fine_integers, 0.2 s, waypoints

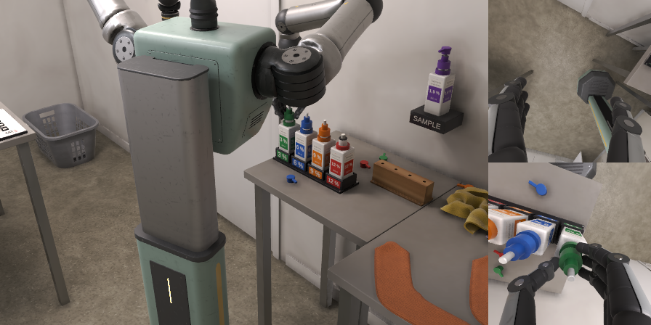R 507 8 1024, 0 0 -100, -4 100 0, 30, tips 0 -23 145, 23 19 146, 0 25 147, -23 20 146. L 442 428 1157, 0 0 -100, 0 -100 0, 126, tips 0 76 145, 23 -74 147, 0 -74 147, -23 -74 147. Base. Camera -917 -717 1720, 74 47 -48, 53 -85 -3
50667,792,102376,-684,31388,-21,3031,0,-2316,14487,2303,1876,14603,0,2486,14699,-2303,1978,14566,44206,42789,115715,31400,1,-30,12610,0,7575,14486,2303,-7409,14653,0,-7409,14653,-2303,-7409,14653,0,0,0

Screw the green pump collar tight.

50591,868,102396,6533,30734,87,1531,0,-1216,14187,2303,1476,14503,0,1586,14499,-2303,1578,14566,44202,42802,115708,31408,1,-15,12610,0,7575,14485,2303,-7410,14652,0,-7410,14652,-2303,-7410,14652,7,4,1
